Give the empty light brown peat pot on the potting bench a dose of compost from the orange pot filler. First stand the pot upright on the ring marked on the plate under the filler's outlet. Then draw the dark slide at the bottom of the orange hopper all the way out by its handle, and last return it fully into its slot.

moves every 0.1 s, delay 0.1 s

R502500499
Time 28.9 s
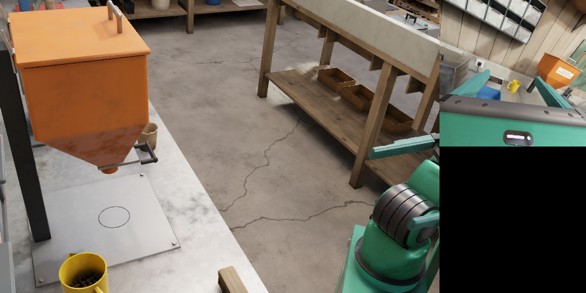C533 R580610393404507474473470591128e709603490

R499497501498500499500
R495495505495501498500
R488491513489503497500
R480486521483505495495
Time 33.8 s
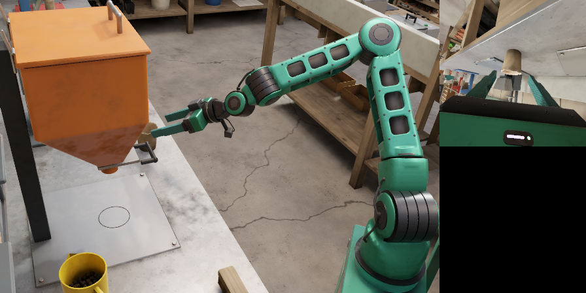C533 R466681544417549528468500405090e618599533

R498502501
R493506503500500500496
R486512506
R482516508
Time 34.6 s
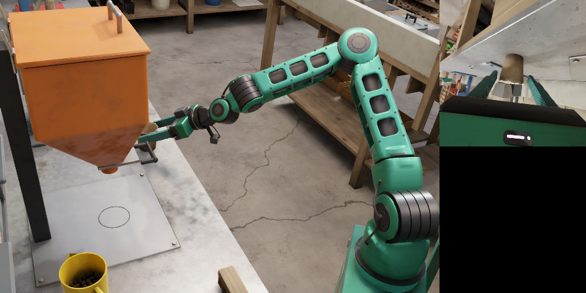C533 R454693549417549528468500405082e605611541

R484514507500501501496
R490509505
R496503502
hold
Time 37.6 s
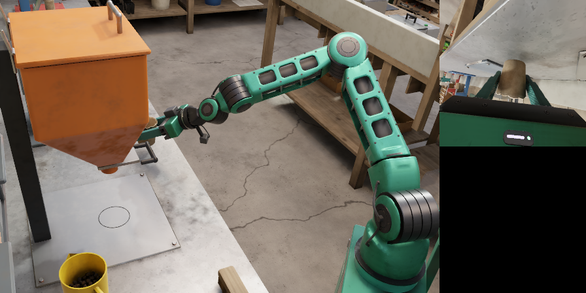C533 R448691548417548527469500405067e601611540

R501490455500496500500e482495490
R501491447500496500500
R501492445500495500500
R501495444500495500500
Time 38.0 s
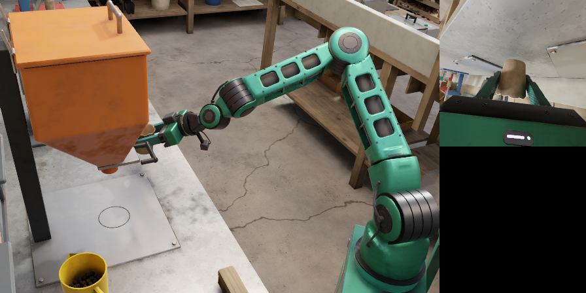C533 R449688529416548523474500404067e598605533

R501497443500495500500
R501500444500495500500
R501501445500495500500
R501504444500495499500
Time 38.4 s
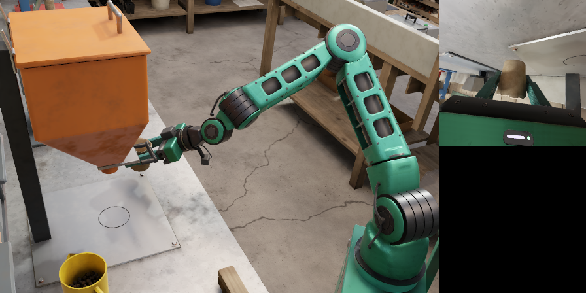C533 R449688505414548517481500402067e591602527

R501505444500495499500
R501505443500495500500
R500505445500495500500e465508484
R498505450500496500500e465509485
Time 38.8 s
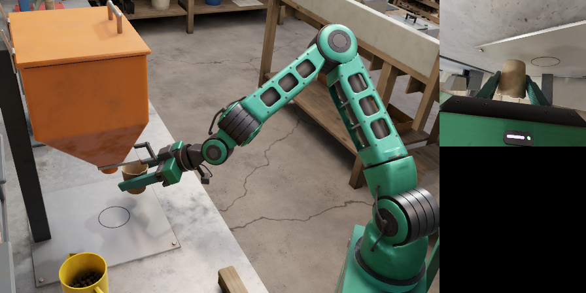C533 R449690482413549511488500401067e581601520

R495505459500496500500e466513488
R490506469
R483505482500498500500
R478505491
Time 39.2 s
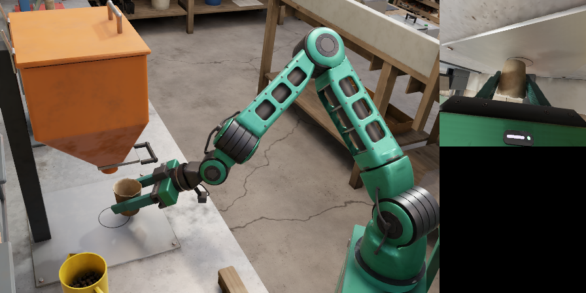C533 R446693467413549507492500400067e572603514

R481505498
R488504500
R495503501
R499503500500500501533
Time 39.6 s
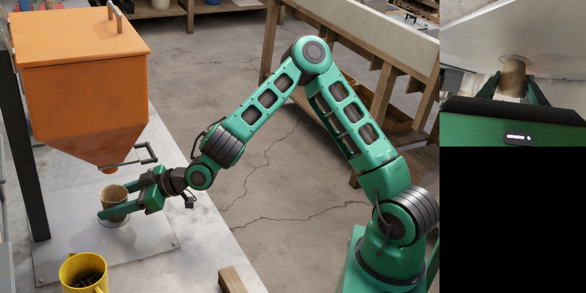C533 R439696466413549506493500400067e567607514

hold
R501500500500500500500
R501499500
hold
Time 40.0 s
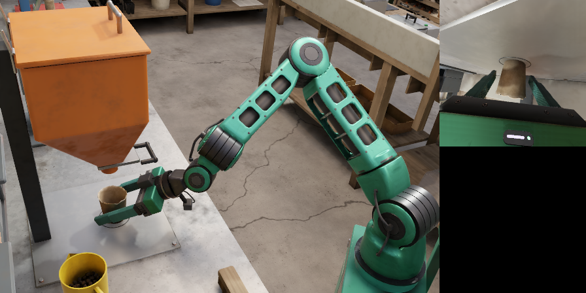C533 R438697466413549506493500400100e567608515

hold
hold
hold
R508494499
R517489498
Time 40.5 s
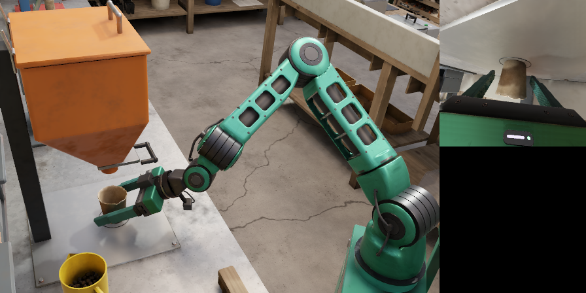C533 R439697466413549506493500400100e567607515

R531482498499501500500
R541477499498501500491
R546474502494503499500
R547474508490505499478
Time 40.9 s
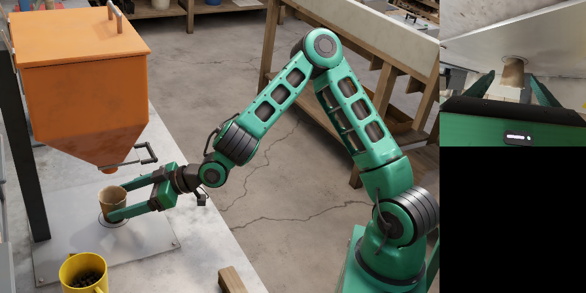C533 R452689466413549506492498400100e580596514

R545476513485507499500
R541479516483508499480
R538481517482508498500
R536481516482508498490
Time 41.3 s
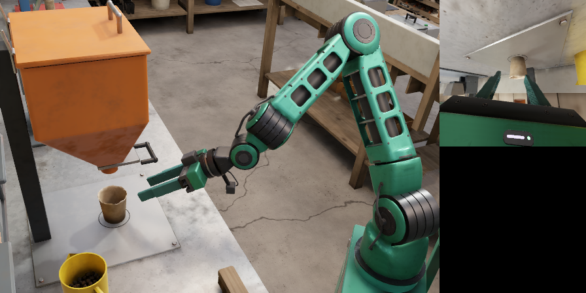C533 R469681471415552504482478404066e603588516

R530481515482508498500
R525479512482509499490
R517480509482509499500
R514480506481509499500
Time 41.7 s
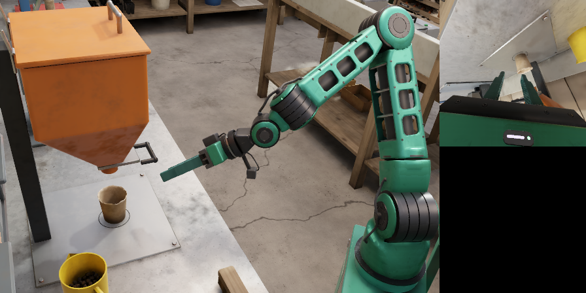C533 R480674477416555501470456416046e621586519

R509480504482508498500
R505479503482508498500
R501479501482508499500
R498479500482508499500
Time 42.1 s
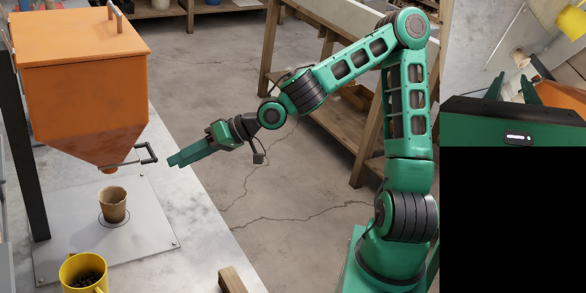C533 R483666479418557497459437435046e629588522

R495479498482508499500
R493479497482508499500e485509511
R492479496483509499500e482509510
R491480496484508498500
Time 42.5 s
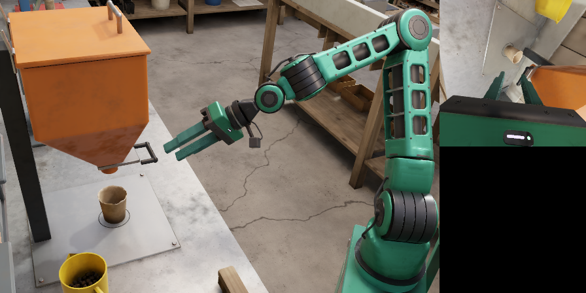C533 R481658479419557491451424458046e629589524

R492483496487506499500
R495488497491504500500
R498493498495502500500
hold
